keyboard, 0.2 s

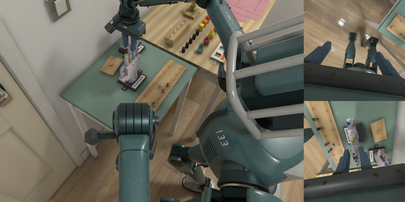R -50 648 666, 0 100 0, -85 0 52, 23. L -11 567 189, 0 100 0, 25 0 97, 110. Base. Camera 877, 5 84 54, 100 -5 0

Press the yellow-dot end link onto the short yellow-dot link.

R> d2 r16 e1
